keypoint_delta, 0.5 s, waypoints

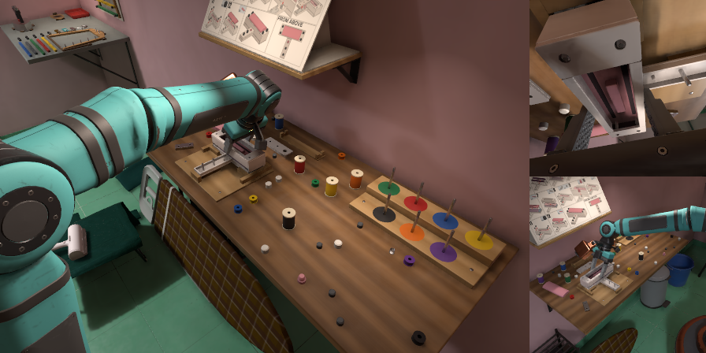R -94 534 803, -32 87 38, -77 0 -64, 57. Camera 588, -2 63 78, 100 3 0

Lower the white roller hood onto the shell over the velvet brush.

R500502500492500493508500505
